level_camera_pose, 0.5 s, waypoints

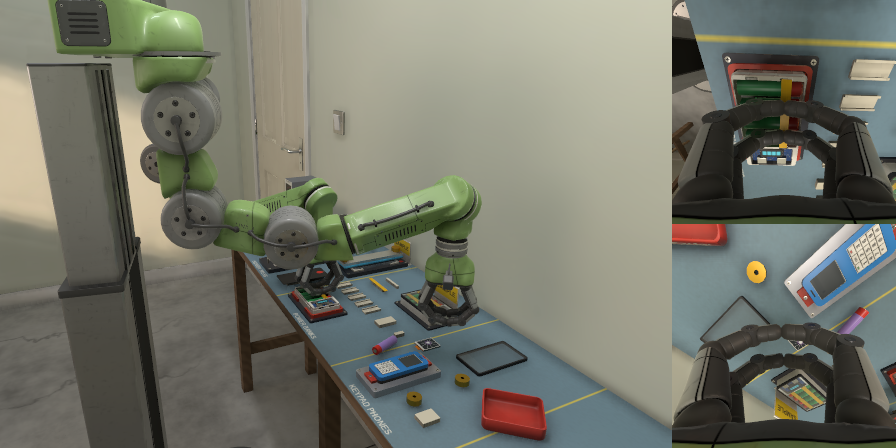R 218 490 854, 0 100 0, -97 0 24, 0, tips 18 -9 130, 18 4 130, -18 6 129, -18 -7 130. L -43 556 1117, 1 100 0, 90 0 43, 0, tips 18 6 129, 18 -6 130, -18 -6 130, -18 6 130. Base. Camera 580, 0 32 95, 100 0 0
R555622463500600500403500524000t500500500i500500500m500500500r500500500 L489639529501600500590500543000t500500500i500500500m500500500r500500500 B500500500

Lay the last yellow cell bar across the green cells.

R555623463500600500403500524001t500501499i500498499m500497499r500502498 L503633536500600500590500543012t500510501i500489501m500489502r500510502
